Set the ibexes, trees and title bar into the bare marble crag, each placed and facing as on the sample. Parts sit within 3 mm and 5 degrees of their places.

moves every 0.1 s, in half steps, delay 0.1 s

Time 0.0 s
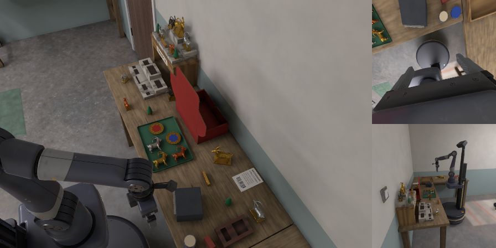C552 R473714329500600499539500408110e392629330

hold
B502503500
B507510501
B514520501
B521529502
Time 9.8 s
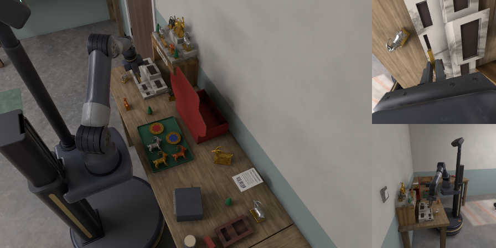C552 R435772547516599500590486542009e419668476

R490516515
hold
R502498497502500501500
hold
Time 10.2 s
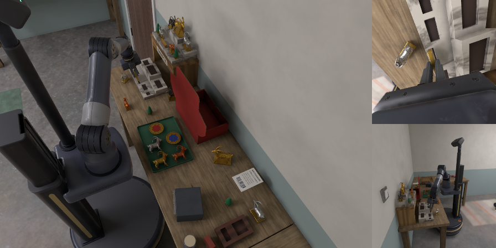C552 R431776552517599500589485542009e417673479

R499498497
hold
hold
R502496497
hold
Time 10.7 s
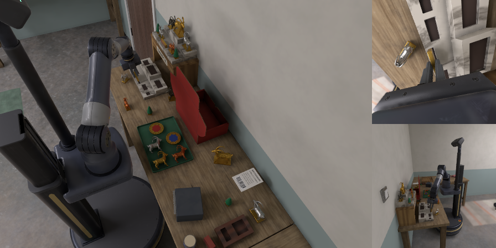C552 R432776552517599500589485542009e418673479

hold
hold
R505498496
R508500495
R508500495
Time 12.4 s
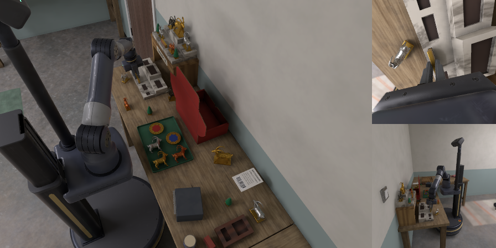C552 R433779552510599498590492543009e420675480

R501506498502500516500
R502508497506500509500
R500510496507500504500
hold
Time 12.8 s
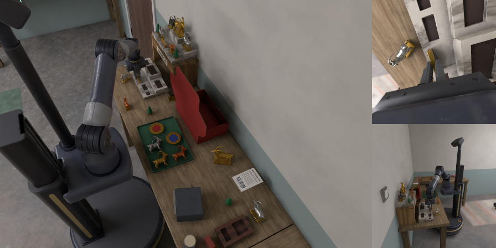C552 R434780552500600500590500543010e424676480

hold
hold
R499498497500500500500
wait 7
R499498497500500500519
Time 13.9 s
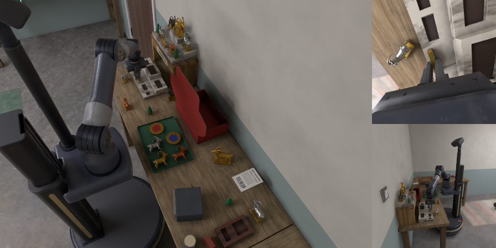C552 R434781551500600501591500542009e424675480

hold
hold
hold
R501494498
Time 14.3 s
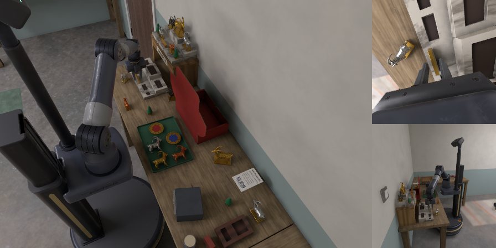C552 R434780551500600501591500542028e424675480

R499474497
R498456489500500500506
R495452459
R494460425
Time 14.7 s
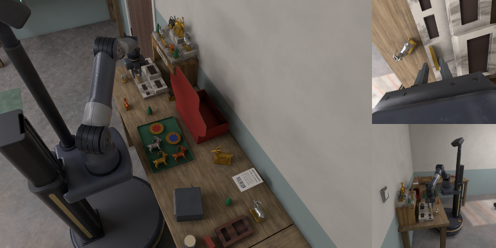C552 R433773548500600500591500542034e423669476

R491470399500498500500
R488480383
R483484375
R479484377498498499500
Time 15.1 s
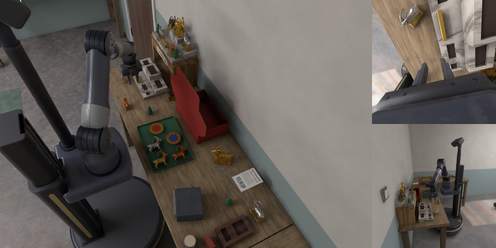C552 R430768524500600501590500543034e421652461

R473484383
R467488393497498501500
R470502424
R479512451
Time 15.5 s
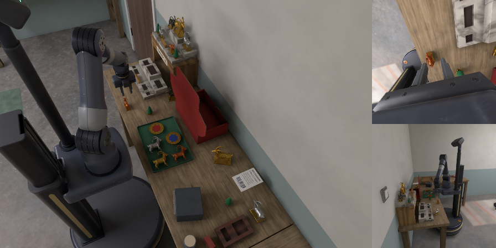C552 R424766502500600500589500545034e418642448

R491510477
hold
R499500497
hold
hold
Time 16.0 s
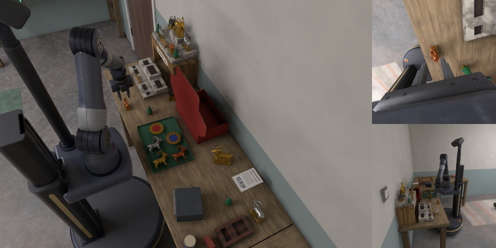C552 R423768500500600500590500545034e418642447

hold
hold
R500500500
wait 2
R501500498
R503514499
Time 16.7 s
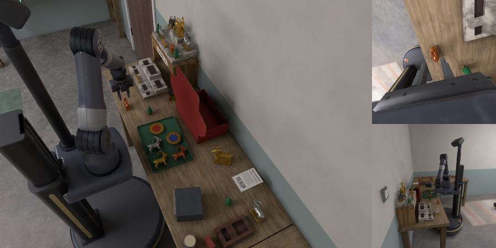C552 R423768500500600500590500545034e418642448

R503530499
R503546499
R501556498
R501548498
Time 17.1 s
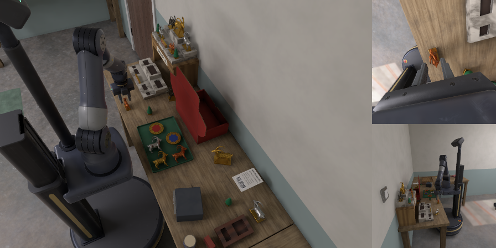C552 R423776500500600500589500545034e418645452

R500532500
R500516500
hold
hold
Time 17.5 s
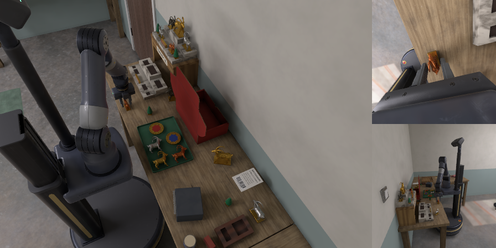C552 R423782500500600500589500545034e419649458

R501498498500500500465
hold
hold
hold
hold
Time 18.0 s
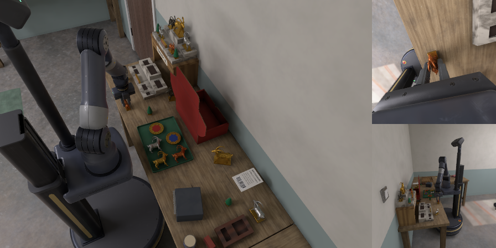C552 R423782500500600499589500545021e419649458

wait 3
R502480501500508500500
R505464503500520500500
R508464510500536500500
R512474515499548502500
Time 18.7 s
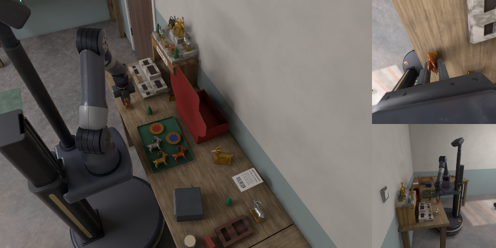C552 R424777501500600499594500535020e419647455

R512482518498556503500
R514488516498560503500
R512490518499562502500
R511490519499562502500
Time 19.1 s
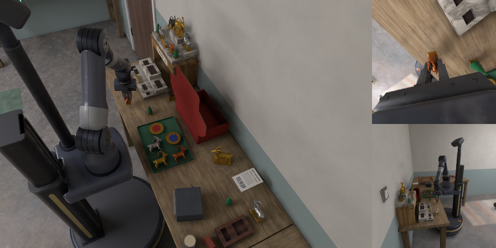C552 R427774505498600498600502492020e421647455

R511490519498560503500
R514492519500560504500
R514494519501562503500
R513494520501562503500
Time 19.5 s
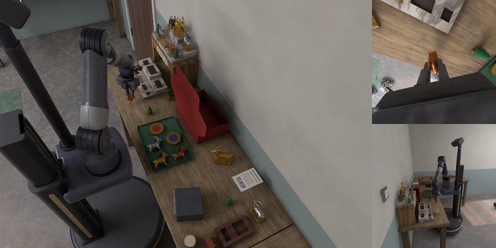C552 R429773510495600499586504448020e423648456

R512494522501562503500
R513494520501560503500
R513494520501562503500
R513496520502562504500
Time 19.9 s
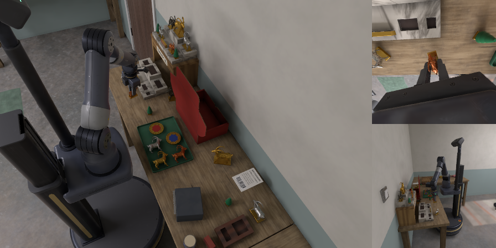C552 R432772514494600502558505419020e424649457

R513496520502560504500
R513496520502560504500
R514496523502562504500
R514496523503562502500
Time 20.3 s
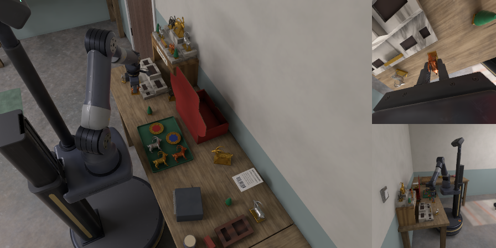C552 R435771519493600506515507401020e426650458

R513496520502562501500
R513496520502560501500
R515496521503562502500
R515496521504562500500
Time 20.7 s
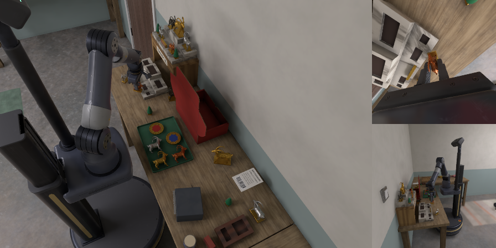C552 R438771525496599511464509407020e427652460

R515496521504562500500
R513498520503562499500
R515498521503560499500
R516500522503554499500
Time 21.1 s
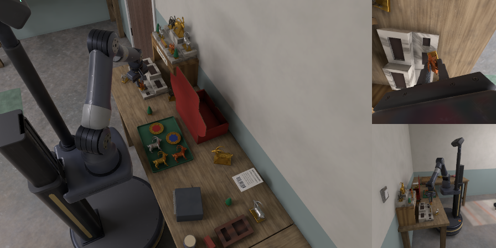C552 R441771530502599514426511434020e427653462

R518508521503542499500
R514516519503528499500
R508510510502514501500
hold
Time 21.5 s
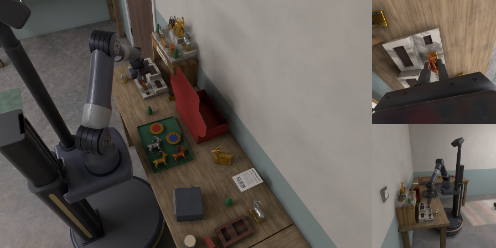C552 R444774534506599515410512457020e427657465

hold
R499498497
hold
R501498503
R502498508
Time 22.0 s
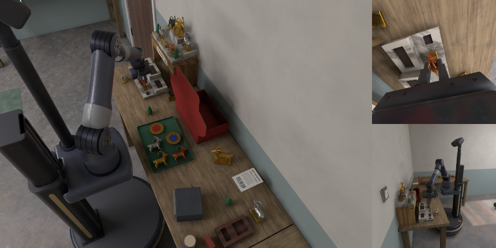C552 R445774535506599515410512458020e428657465

R502500508
R500502504
hold
R500500500
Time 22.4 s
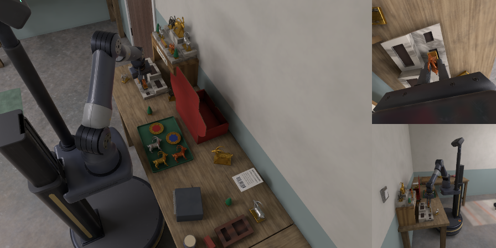C552 R445774536506599515410511457020e428658466

R501500498
R499502497
R499504497
R499506497
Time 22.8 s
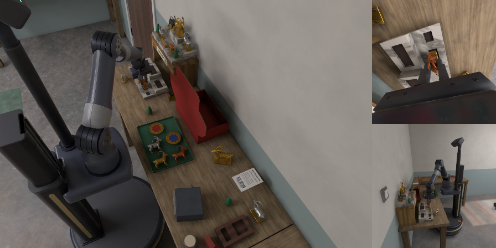C552 R445775536506599515410512457020e428659467

R498504496
R499502494
R500502496496500507500
R504502498491500513500
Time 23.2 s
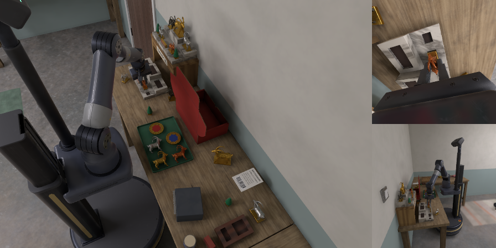C552 R445776536506599515410512457020e428659467

R504502500487500513500
R502504501485500505500
R499504502487500499500
R499504502491500496500
